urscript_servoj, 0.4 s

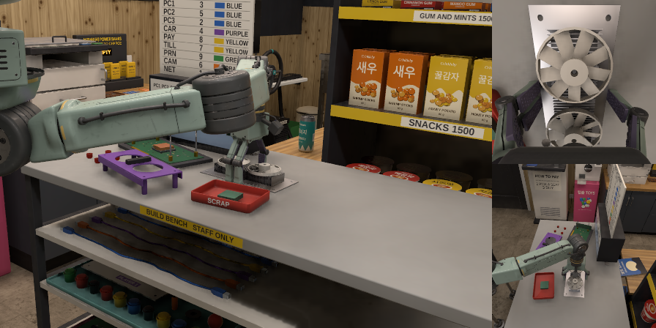R joints 50 101 -89 91 101 -90 -56, 773 -32 8, 0 0 -100, 99 13 0, 100. Torso joints 619. Base. Camera -123 -876 400, 69 66 -29, 70 -72 4
servoj([0.8641, 1.7587, -1.5604, 1.5927, 1.7598, -1.5774, -0.9728])
rq_move(43)
set_torso([0.619])
set_base([0.000, 0.000, 0.0000])

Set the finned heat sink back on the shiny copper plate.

servoj([0.8658, 1.7726, -1.5374, 1.5879, 1.7722, -1.5964, -0.9747])
rq_move(68)
